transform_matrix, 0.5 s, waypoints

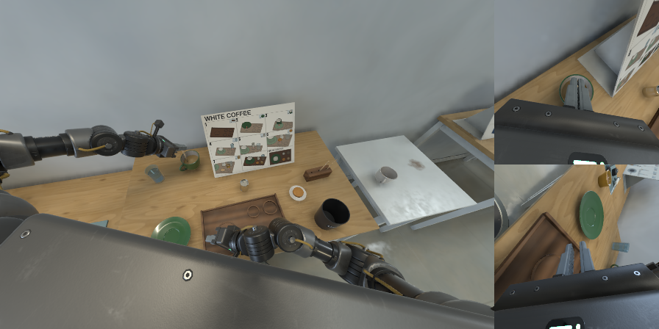R 216 162 939, 1 77 -63, 5 63 77, 12. L 551 399 1004, 64 -31 -71, -44 -90 0, 1. Base. Head 11 54. Camera 121 16 1566, 57 11 -81, 20 -98 0
right matrix: -0.999 0.049 0.007 0.216 0.036 0.632 0.774 0.162 0.033 0.773 -0.633 0.939; gripper: 0.012
left matrix: 0.634 -0.441 0.635 0.551 -0.313 -0.898 -0.310 0.399 0.707 -0.002 -0.707 1.004; gripper: 0.001
base: 0.000 0.000 0.000
head: 0.199 0.949

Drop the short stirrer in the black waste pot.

right matrix: -0.992 -0.072 -0.101 0.213 -0.124 0.590 0.798 0.240 0.003 0.804 -0.595 0.919
left matrix: 0.635 -0.441 0.634 0.565 -0.313 -0.897 -0.311 0.369 0.706 -0.001 -0.708 1.004; gripper: 0.000
head: 0.181 0.948
